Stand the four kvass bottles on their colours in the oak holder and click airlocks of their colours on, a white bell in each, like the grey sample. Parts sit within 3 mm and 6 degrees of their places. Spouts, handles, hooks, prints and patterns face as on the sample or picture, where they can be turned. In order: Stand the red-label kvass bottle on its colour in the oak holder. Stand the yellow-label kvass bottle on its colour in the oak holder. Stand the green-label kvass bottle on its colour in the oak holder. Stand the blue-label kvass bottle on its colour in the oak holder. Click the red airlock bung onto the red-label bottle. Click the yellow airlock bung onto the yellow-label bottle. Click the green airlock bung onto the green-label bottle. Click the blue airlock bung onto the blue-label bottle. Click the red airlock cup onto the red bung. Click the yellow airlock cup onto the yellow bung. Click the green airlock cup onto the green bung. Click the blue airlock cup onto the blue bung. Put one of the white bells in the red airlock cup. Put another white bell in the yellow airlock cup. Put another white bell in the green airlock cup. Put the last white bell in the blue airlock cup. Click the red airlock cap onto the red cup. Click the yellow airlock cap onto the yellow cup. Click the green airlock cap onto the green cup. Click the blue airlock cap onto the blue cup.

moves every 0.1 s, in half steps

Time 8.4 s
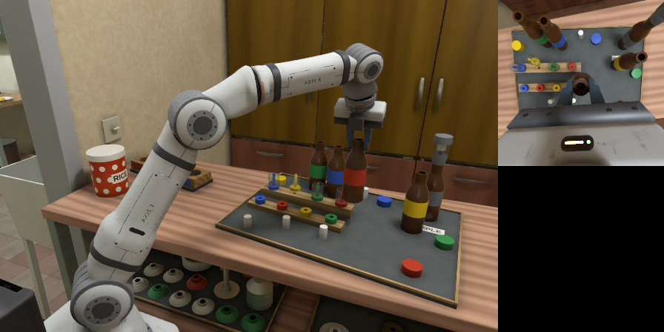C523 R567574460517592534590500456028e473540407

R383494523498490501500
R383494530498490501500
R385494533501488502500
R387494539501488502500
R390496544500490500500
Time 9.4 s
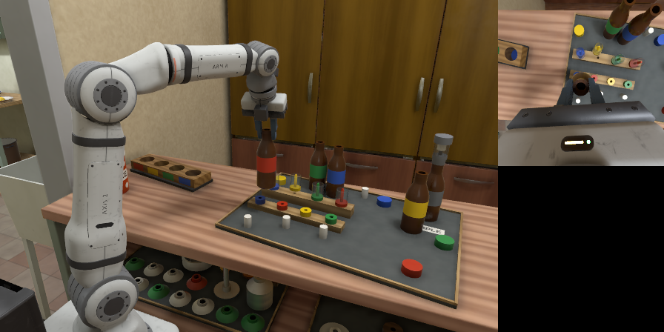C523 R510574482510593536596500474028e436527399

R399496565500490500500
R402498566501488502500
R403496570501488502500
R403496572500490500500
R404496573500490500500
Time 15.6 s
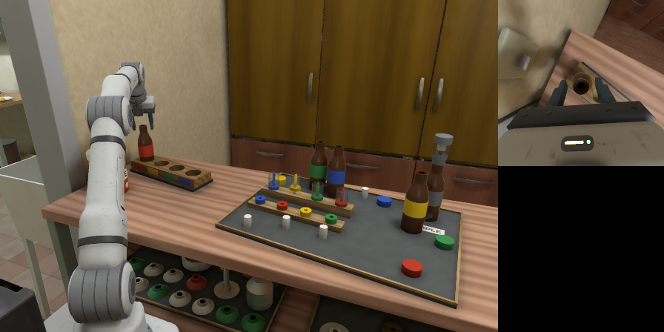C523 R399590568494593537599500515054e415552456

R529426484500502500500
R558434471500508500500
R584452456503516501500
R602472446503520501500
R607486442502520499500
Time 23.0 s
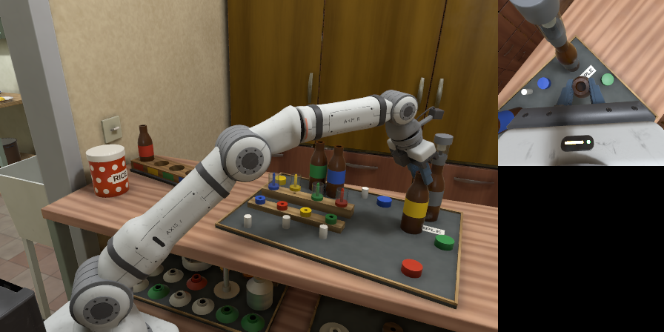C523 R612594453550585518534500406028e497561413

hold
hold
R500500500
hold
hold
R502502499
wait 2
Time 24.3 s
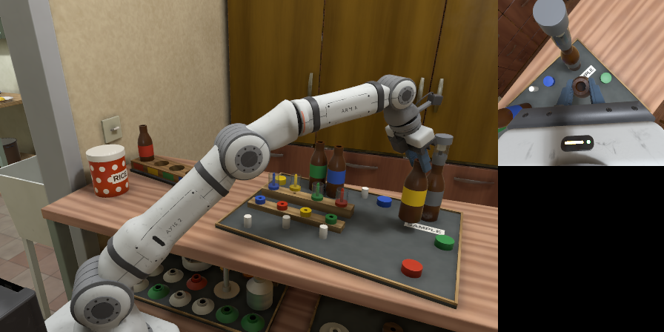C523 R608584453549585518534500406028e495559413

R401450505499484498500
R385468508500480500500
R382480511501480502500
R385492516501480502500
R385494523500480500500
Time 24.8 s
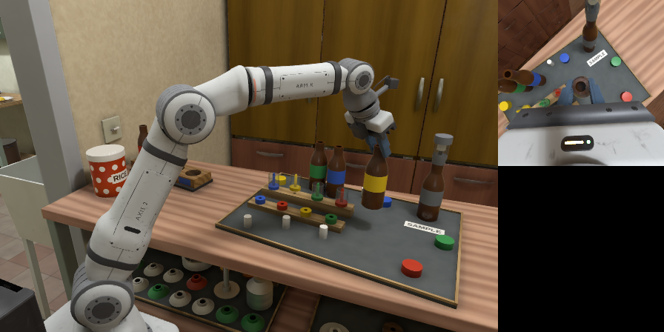C523 R581577456546585526549500413028e468538406

R385494527500480500500
R384494532498480501500
R388496537499480503500
R390496542501480502500
R391494546500480500500
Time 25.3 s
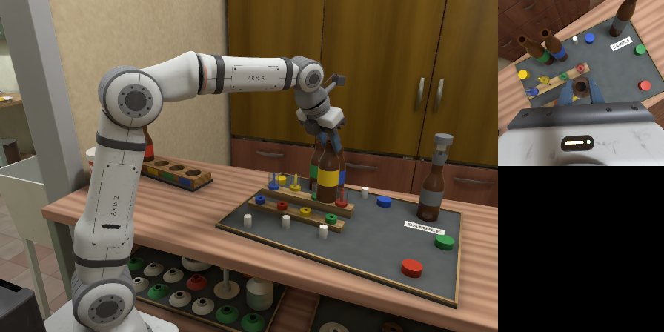C523 R551576465541585534563500423028e447529401

R392494550500480500500
R393494554500480500500
R397496557501480502500
R397494559500480500500
R398494563500480500500
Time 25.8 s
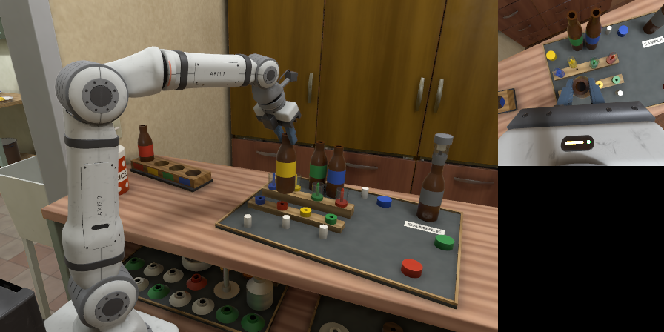C523 R524576478535585540576500435028e433527396

R399494565500480500500
R400496566501480502500
R402496568501480502500
R403496570500480500500
R403494572500480500500
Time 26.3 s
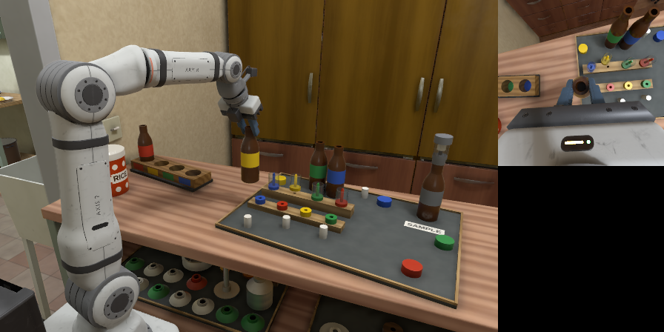C523 R501575494528585545585500448028e429526394

R404494573500480500500
R406496573501480502500
R407496575501480502500
R407496575500480500500
R407496575502480499500
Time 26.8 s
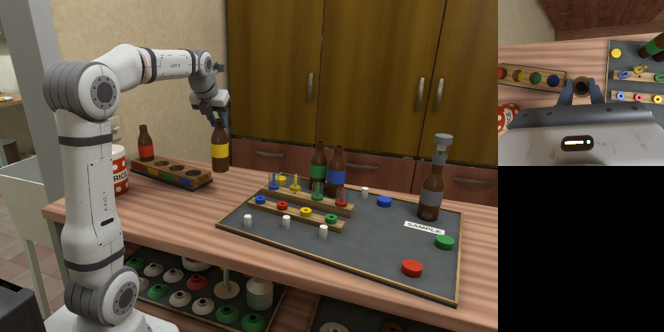C523 R477574512519585549593500463028e429527400

R406498573502478499500
R406496573501480502500
R406496573501480502500
R407496575500480500500
R405496571500480500500
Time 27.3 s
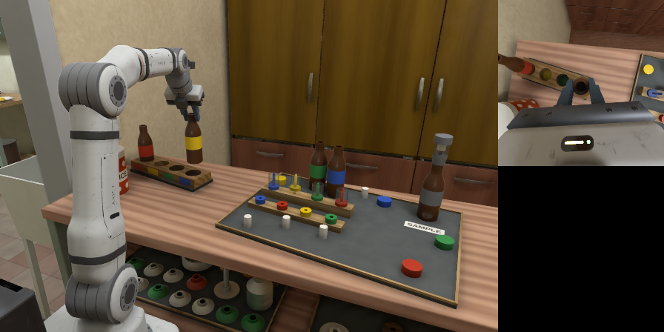C523 R453574531510585552598500480028e429529412

R403496570500480500500
R402498568503480501500
R403500565503480501500
R408506560500480500500
R418516552500480500500
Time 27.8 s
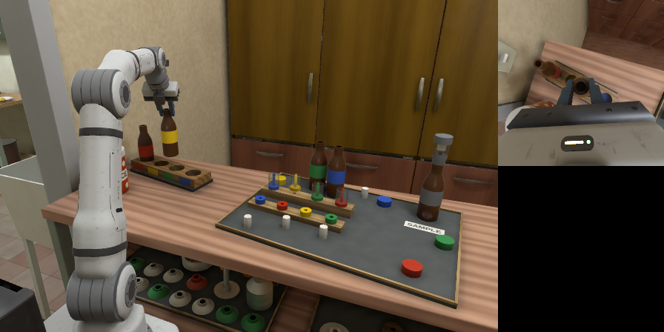C523 R426574550500585553600500500028e425534427

R438530541
R460536526
R480532511
R492524502
R500512500
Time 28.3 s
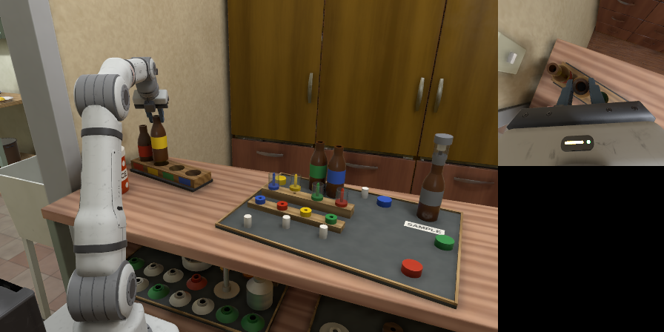C523 R416581557497585553600500505028e422537433

R501504497
hold
hold
hold
hold
R499502498
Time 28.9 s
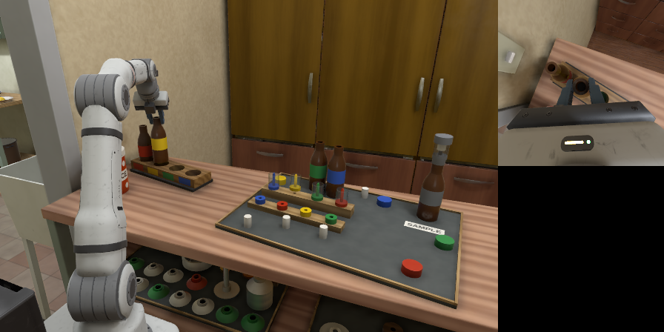C523 R416583556497585553600500505028e422537433

R499506496
R499512496
R499518498
R500526500
R500532500
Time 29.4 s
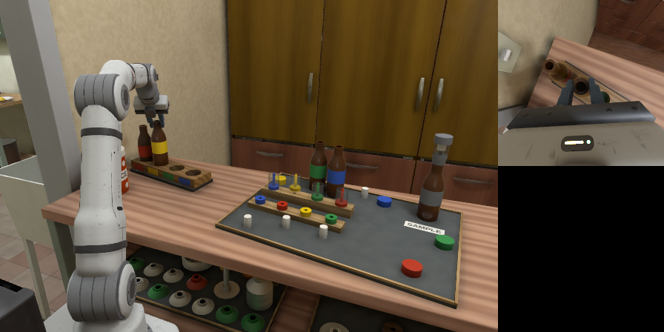C523 R416587556497585553600500505028e422536433

R501532497
R501526497
R499518498
R500512500
hold
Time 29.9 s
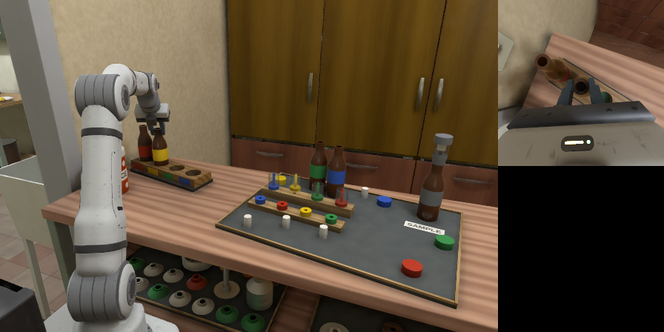C523 R416593556497585553600500505028e422537433

hold
hold
R500502500500498500526
hold
R500502500500500500500
hold
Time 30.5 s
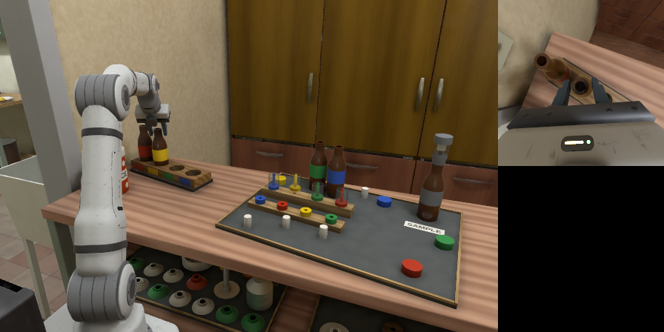C523 R416594556497585553600500506045e422537434

R499498498
hold
hold
hold
R500480500
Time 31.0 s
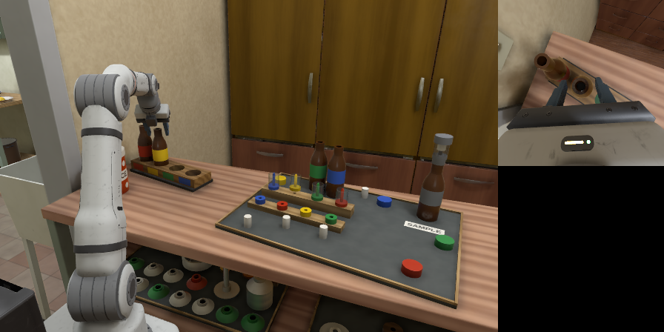C523 R416594556497585553600500505054e422537433

R502456499
R511434496
R527426493
R558434485500506500500
R589452475498510501500
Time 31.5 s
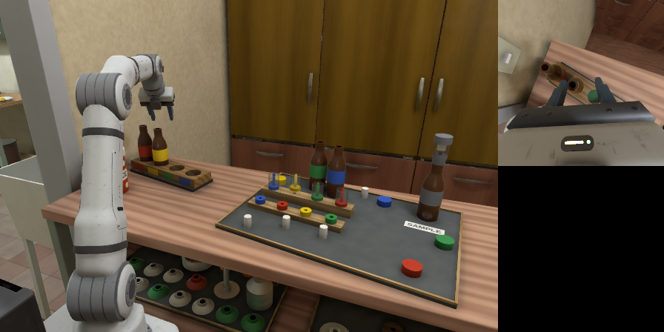C523 R424578554499585553600500503054e424536432

R608472471498512501500
R612486470497514499500
R612496470497514499500
R612498470497514499500
R614498469498514501500
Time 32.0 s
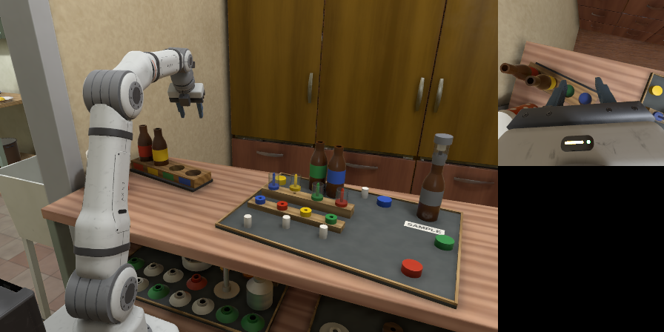C523 R450575547504586551600500493054e432534427

R612498470496514501500
R612498470496514499500
R612498470497514499500
R612500470497514499500
R612500470498514501500
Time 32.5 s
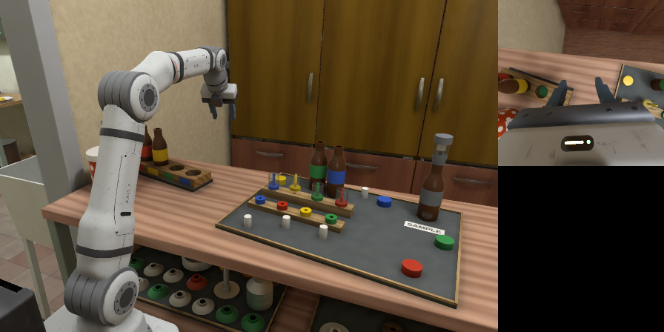C523 R481575538510587548598500479054e439534426

R612500470498514501500
R612498470497514499500
R612498470497514499500
R612498470498514501500
R612500470496514501500
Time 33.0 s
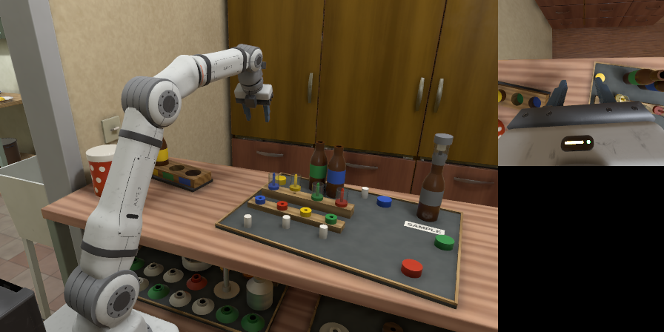C523 R510574531515588545595501467054e450538428

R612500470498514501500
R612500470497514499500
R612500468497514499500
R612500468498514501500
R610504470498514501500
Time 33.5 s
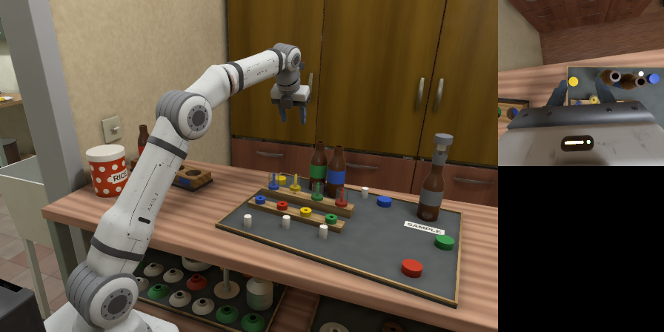C523 R539574523519589541590500456054e465546433

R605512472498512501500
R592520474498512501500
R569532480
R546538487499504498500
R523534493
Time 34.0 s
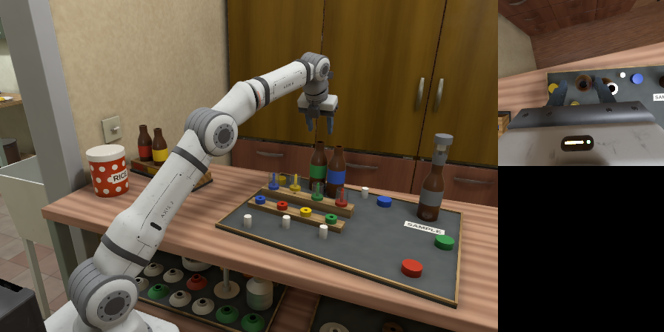C523 R557581518522590538587500450054e479557437

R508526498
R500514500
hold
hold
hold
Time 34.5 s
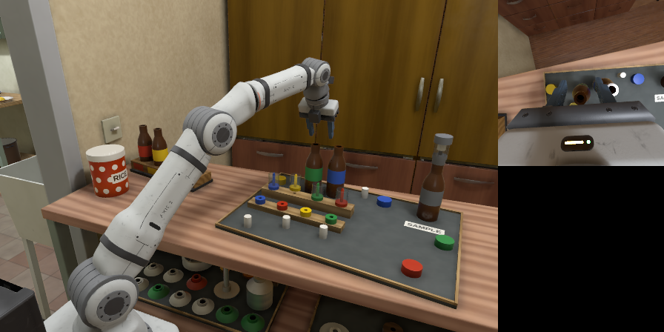C523 R558584517522590538587500450054e478556436

R490498489493504504500
R480500477485510511500
R476500472481512513500
R479502473483512512500
R485502480490508508500
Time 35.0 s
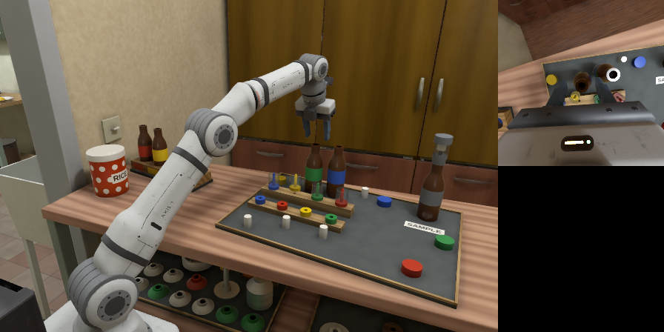C523 R554584513518595526583500444054e479557438

R492500488
R496498495498500501500
hold
hold
hold
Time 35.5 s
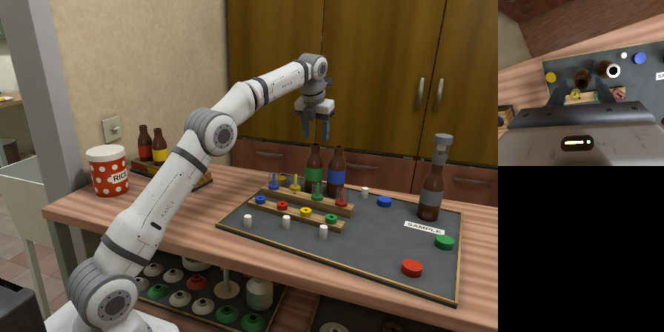C523 R553584511517596524582500442054e478557438

hold
hold
R500516500
R500532500
R499542498
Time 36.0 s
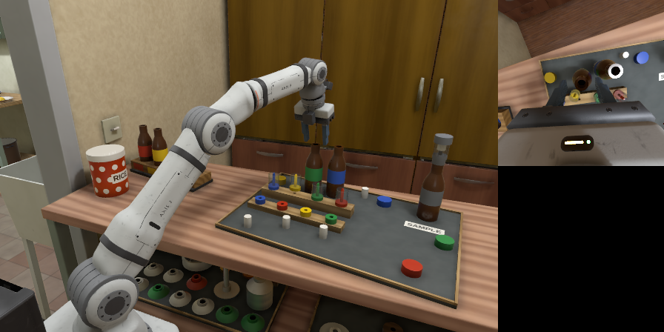C523 R553589511517596524582500443054e477556437

R500542500
R500534500
R500522500
R500510500
hold
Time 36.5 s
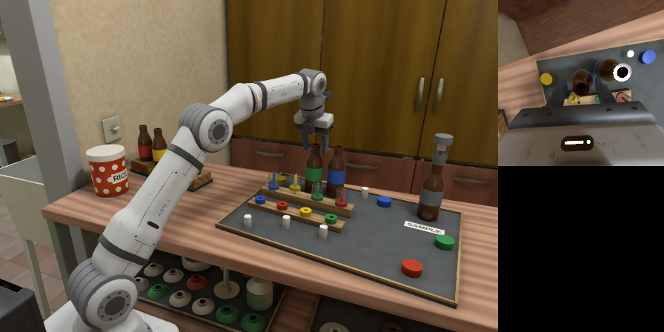C523 R553595511517596524582500443054e476554436

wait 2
R499500498500500500460
R499500498500500500460
R499498498500500500460
R500498500
R500500500500500500460
R500500500500500500463
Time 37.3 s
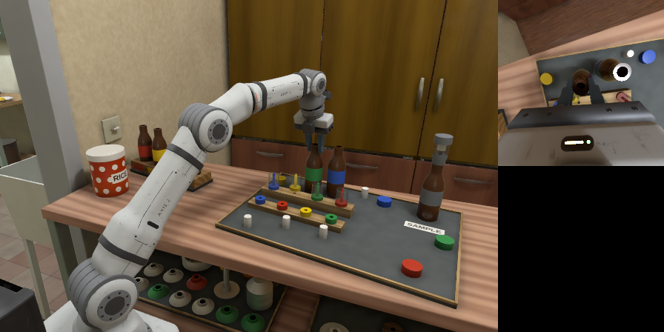C523 R553595511517596524582500443027e476554436

hold
hold
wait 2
R500478500
R497456503
R483434512
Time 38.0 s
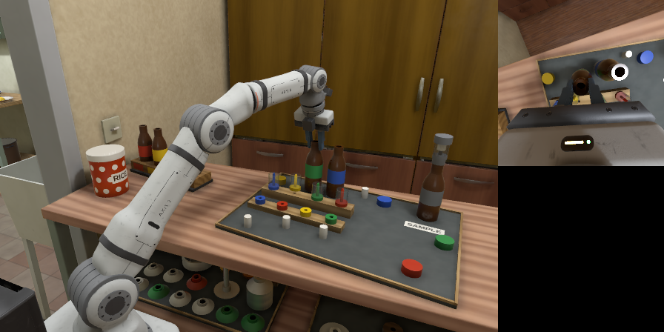C523 R553591511516596524582500443027e477555436

R466426524
R440432543502494499500
R421450560502488499500
R408472566500486500500
R403484565500488500500
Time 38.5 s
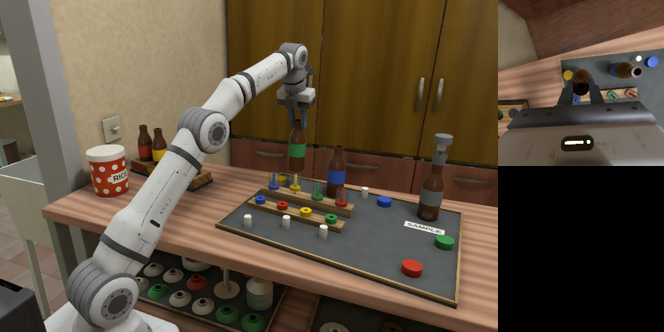C523 R537577523515596525585500448027e473557444

R400494562500488500500
R398496556500486500500
R395498551500486500500
R393496546502486499500
R389496540500486500500
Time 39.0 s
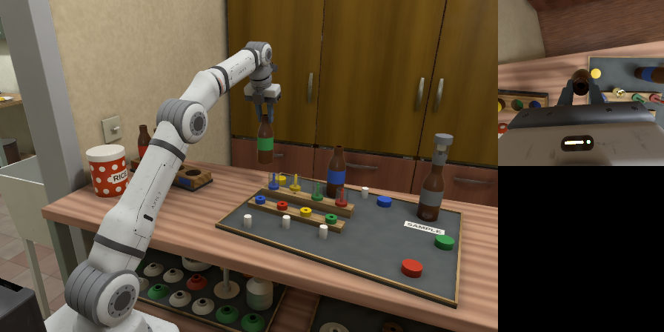C523 R511577538512596526591500458027e459552447

R387494535500486500500
R386498531500486500500
R387498527501486502500
R384496519501486502500
R384496517500488500500
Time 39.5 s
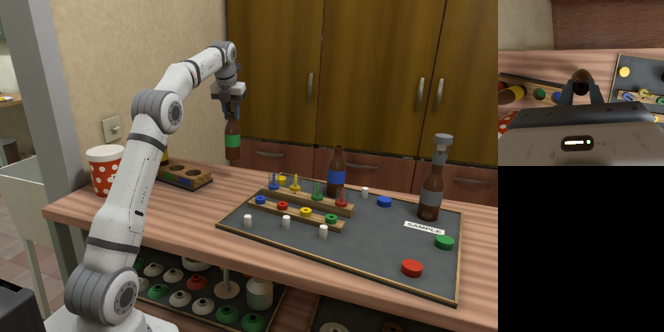C523 R482577545509596528595500470027e446547446

R382496511500488500500
R382496505500486500500
R383496496500486500500
R386498491500486500500
R389502490501486502500
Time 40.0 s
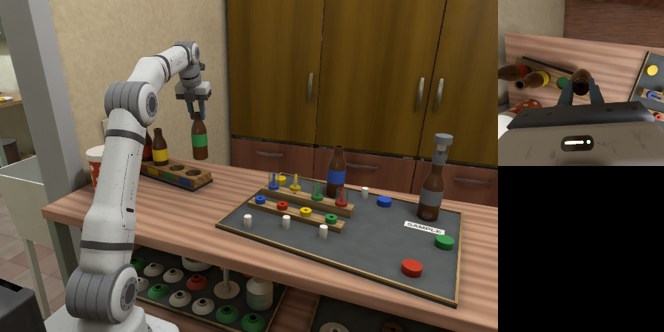C523 R455577547506596528598499480027e433541441

R400506489501488502500
R418512489500492500500
R438518491
R465522495
R487520498
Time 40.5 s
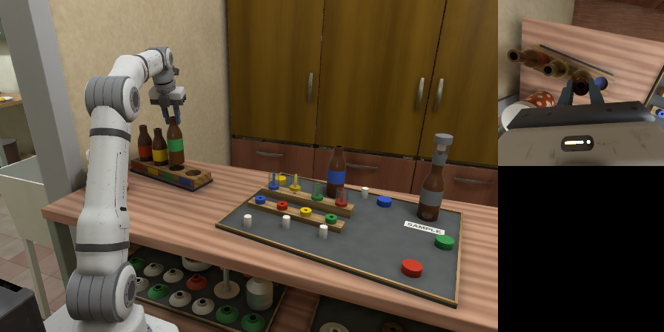C523 R433581544504596529599500487027e427538436

R500512500
hold
hold
hold
R501502496
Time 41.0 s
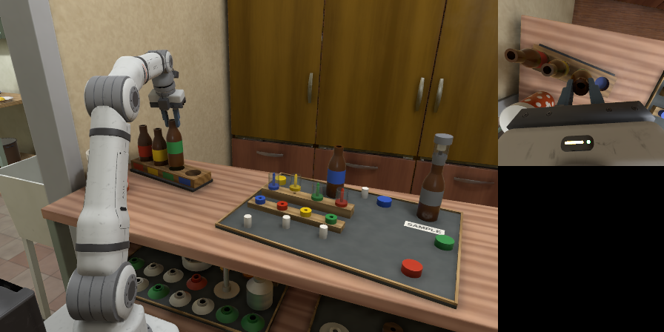C523 R433583545504596529599500487027e427538436

R500506494
R500514494
R499518498
R500526500
R500530500
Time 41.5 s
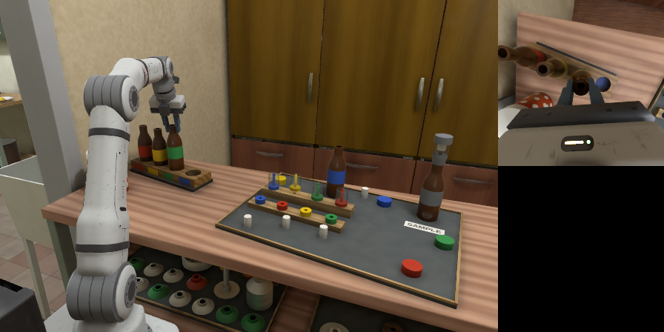C523 R433588544504596529599500487027e427537435

R499530498
R499526498
R499520498
R499512498
R499504498
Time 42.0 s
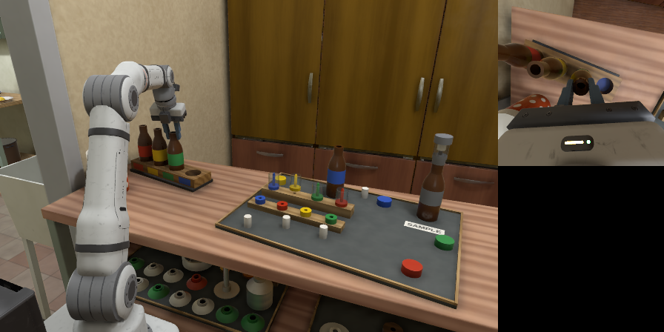C523 R433594544504596529599500487027e427537434

hold
hold
R500502500500500500527
hold
hold
hold
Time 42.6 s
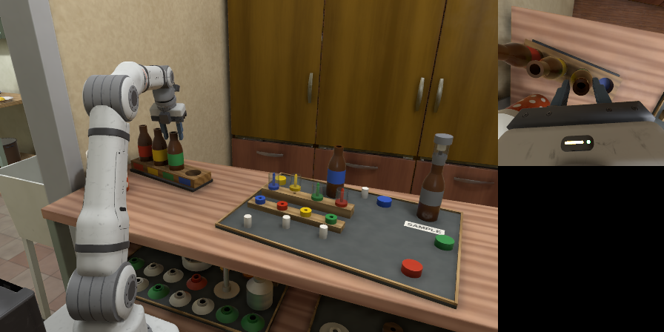C523 R433594544504596529599500487048e427537434

hold
hold
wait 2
R500480500
R502458499
R511436496
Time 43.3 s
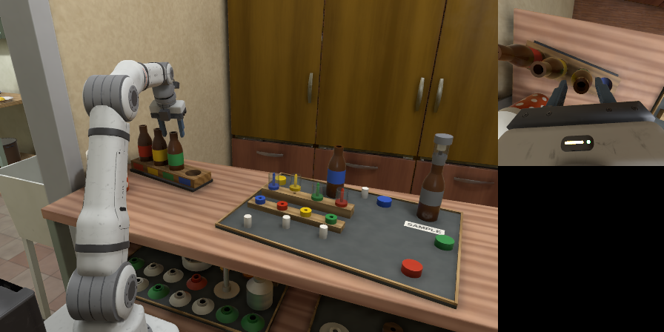C523 R433590544504596529599500487054e427537434

R527428491
R556434486500504500500
R583450477502508499500
R603470473504512499500
R608484469504512499500
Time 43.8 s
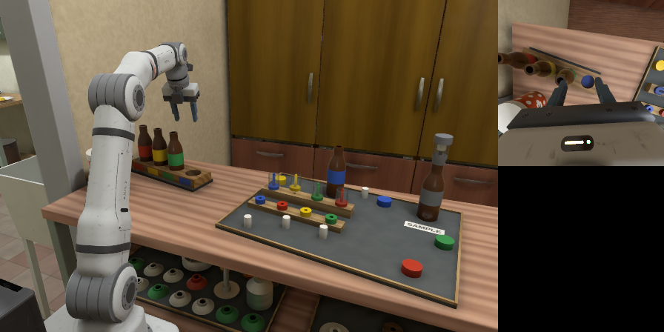C523 R448576540506595530598500482054e431536432

R610496470504512499500
R610498470504512499500
R610498470504512499500
R608498469504510499500
R608500469504510499500
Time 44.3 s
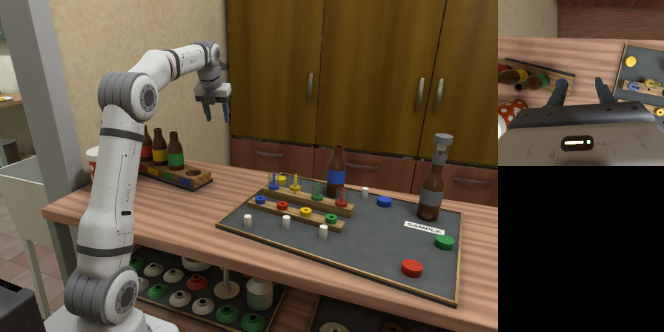C523 R477575532509594533596500472054e439535427

R608498471504512499500
R610498470501512497500
R610498470501512497500
R610498470504512499500
R610498468504512499500
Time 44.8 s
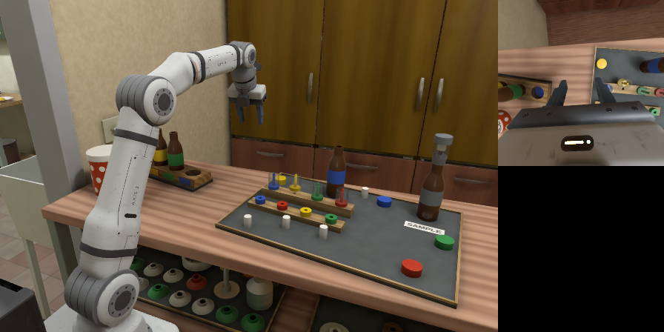C523 R505575524513593534593501463054e449537427

R610500468503512497500
R608498469503512497500
R608498469503510497500
R608498469503510497500
R610498470503512497500
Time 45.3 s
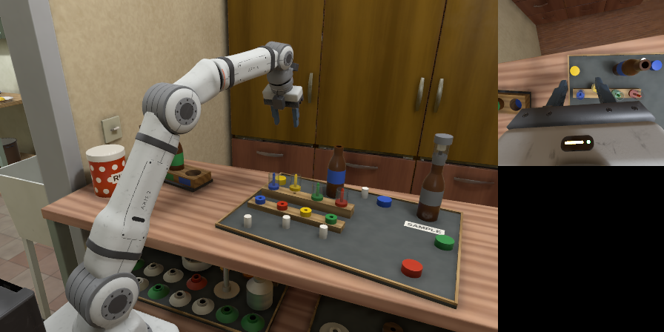C523 R530575517518592535589500455054e461542429

R608498471504512499500
R608500469504512499500
R608504469503512497500
R602512471503512497500
R591520475503510497500
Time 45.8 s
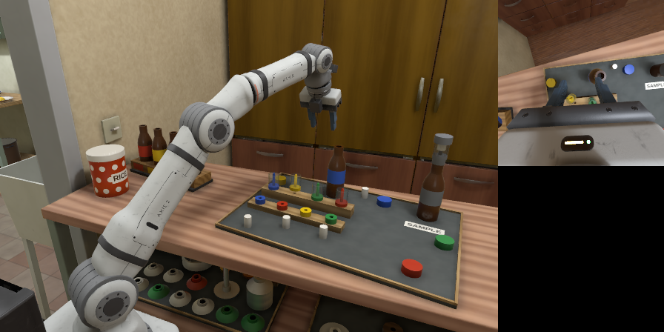C523 R558575509523591536584500446054e479554433

R567530480
R544538488
R521534493
R508526498
R500512500
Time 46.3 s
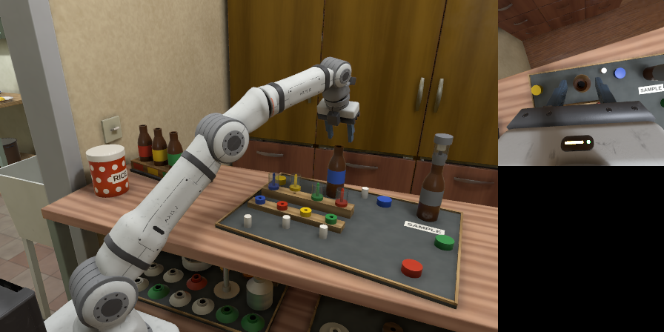C523 R571584505525590536582500443054e485559432

hold
hold
hold
R498514501
R496530501
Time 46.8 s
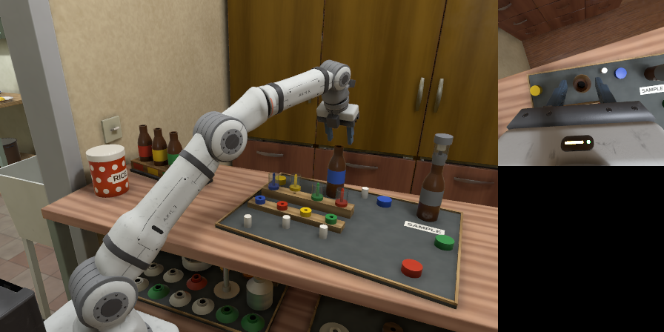C523 R571586506525590536582500443054e484558432

R496542501
R498540501500502500500
R499534498
R499522498
hold
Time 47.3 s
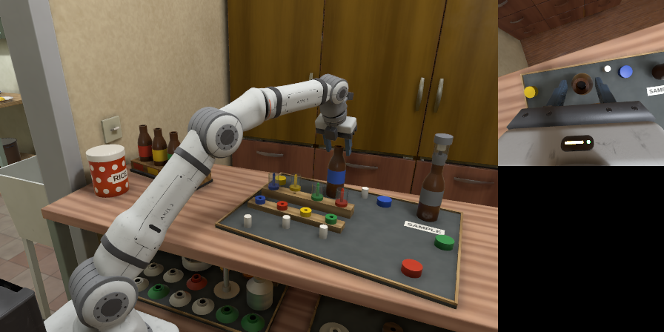C523 R570594506525590536582500442054e482555431

hold
R500500500
hold
R500500500500500500460
R500500500500500500460
R500500500500500500460
R500498500500500500460
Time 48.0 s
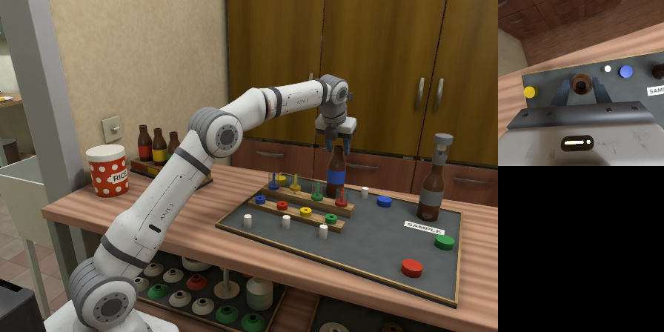C523 R570595506525590536582500442040e482555431

R500498500500500500460
hold
hold
hold
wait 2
R498480501
